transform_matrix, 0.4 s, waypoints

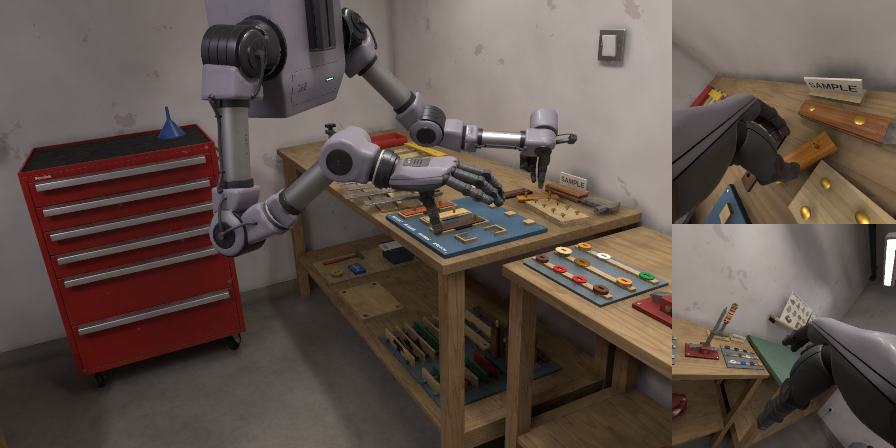R 494 -250 276, 53 18 -83, 82 13 56, 96, tips 15 -12 123, 26 105 124, 5 106 125, -16 106 122, -40 102 103. L 477 597 65, 0 0 -100, 33 -94 0, 42, tips 15 -18 125, 23 -75 125, 5 -75 125, -11 -40 66, -27 -38 59. Base. Camera 731 -1093 606, -47 81 -36, 88 47 -8
right matrix: -0.207 0.820 0.534 0.494 0.975 0.130 0.179 -0.250 0.077 0.558 -0.826 0.276; gripper: 0.096; thumb: 0.015 -0.012 0.123; index: 0.026 0.105 0.124; middle: 0.005 0.106 0.125; ring: -0.016 0.106 0.122; little: -0.040 0.102 0.103
left matrix: 0.944 0.331 0.001 0.477 0.331 -0.944 -0.004 0.597 0.000 0.004 -1.000 0.065; gripper: 0.042; thumb: 0.015 -0.018 0.125; index: 0.023 -0.075 0.125; middle: 0.005 -0.075 0.125; ring: -0.011 -0.040 0.066; little: -0.027 -0.038 0.059
base: 0.000 0.000 0.000

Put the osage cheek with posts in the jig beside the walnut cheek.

right matrix: -0.208 0.820 0.534 0.494 0.975 0.130 0.179 -0.250 0.078 0.558 -0.827 0.276
left matrix: 0.944 0.330 0.001 0.470 0.330 -0.944 -0.001 0.601 0.000 0.002 -1.000 0.017; thumb: 0.015 -0.018 0.124
